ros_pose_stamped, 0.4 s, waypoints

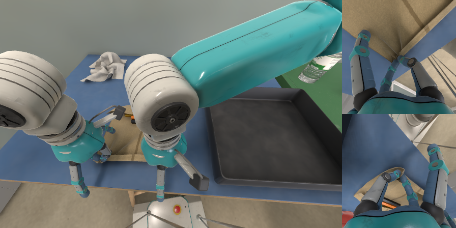R 258 -14 28, 0 0 -100, 25 97 0, 0, tips 0 -3 124, 76 0 122, 0 9 124, -75 0 122. L 289 142 28, 0 -1 -100, -24 -97 1, 0, tips 0 5 124, 75 0 122, 0 -8 125, -76 0 122. Base. Head -9 52. Camera 151 -11 344, 61 -9 -79, -15 -99 0
right_pose: {position: {x: 0.2579, y: -0.0136, z: 0.0285}, orientation: {x: -0.125, y: -0.992, z: -0.002, w: 0.003}}
right_gripper: {position: 0.0000}
right_thumb: {thumb_x: 0.0000, thumb_y: -0.0033, thumb_z: 0.1242}
right_index: {index_x: 0.0756, index_y: 0.0000, index_z: 0.1216}
right_middle: {middle_x: 0.0000, middle_y: 0.0094, middle_z: 0.1244}
right_ring: {ring_x: -0.0751, ring_y: 0.0000, ring_z: 0.1217}
left_pose: {position: {x: 0.2890, y: 0.1425, z: 0.0280}, orientation: {x: 0.992, y: -0.123, z: -0.001, w: 0.004}}
left_gripper: {position: 0.0000}
left_thumb: {thumb_x: 0.0000, thumb_y: 0.0048, thumb_z: 0.1245}
left_index: {index_x: 0.0754, index_y: 0.0000, index_z: 0.1217}
left_middle: {middle_x: 0.0000, middle_y: -0.0082, middle_z: 0.1245}
left_ring: {ring_x: -0.0755, ring_y: 0.0000, ring_z: 0.1217}
base: {forward: 0.0000, left: 0.0000, turn_left: 0.000}
head: {pan: -0.150, tilt: 0.902}

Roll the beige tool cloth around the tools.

right_pose: {position: {x: 0.2529, y: -0.0130, z: 0.0249}, orientation: {x: -0.125, y: -0.992, z: -0.002, w: 0.003}}
right_gripper: {position: 0.0004}
right_thumb: {thumb_x: 0.0000, thumb_y: 0.0135, thumb_z: 0.1137}
right_index: {index_x: 0.0757, index_y: 0.0000, index_z: 0.1216}
right_middle: {middle_x: 0.0000, middle_y: -0.0151, middle_z: 0.1086}
right_ring: {ring_x: -0.0758, ring_y: 0.0000, ring_z: 0.1220}
left_pose: {position: {x: 0.2837, y: 0.1436, z: 0.0242}, orientation: {x: 0.992, y: -0.123, z: -0.001, w: 0.004}}
left_thumb: {thumb_x: 0.0000, thumb_y: -0.0129, thumb_z: 0.1134}
left_index: {index_x: 0.0751, index_y: 0.0000, index_z: 0.1218}
left_middle: {middle_x: 0.0000, middle_y: 0.0163, middle_z: 0.1084}
left_ring: {ring_x: -0.0756, ring_y: 0.0000, ring_z: 0.1216}
base: {forward: 0.0001, left: 0.0000, turn_left: 0.000}
